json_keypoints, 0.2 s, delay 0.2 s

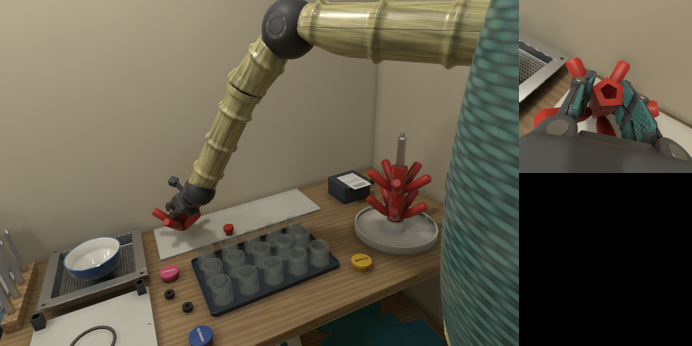R 1011 13 119, 81 -4 -58, -6 -100 -1, 42. Camera 72 430 673, 70 -58 -42, -67 -74 -9
{"arm": {"points": [913.6, 18.6, 188.4, 1013.1, 44.0, 119.1, 1009.1, -17.4, 118.2]}}

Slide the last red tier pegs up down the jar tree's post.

{"arm": {"points": [889.3, 17.0, 272.1, 986.7, 11.9, 197.9, 970.2, -34.6, 195.9]}}
